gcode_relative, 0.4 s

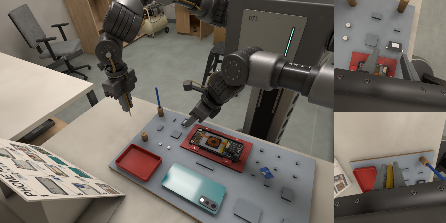R 636 -206 139, 0 0 -100, -94 -35 0, 14. L 483 -46 73, 12 -51 -85, -96 -26 2, 48. Camera 849 308 552, -45 -61 -65, -74 66 -10

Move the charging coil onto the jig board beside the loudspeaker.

T1 G91 G1 X0.0 Y0.0 Z0.0 A0.0 B0.0 C0.0 S0.0
T2 G91 G1 X2.8 Y44.0 Z0.7 A-15.9 B-5.2 C0.8 S47.9
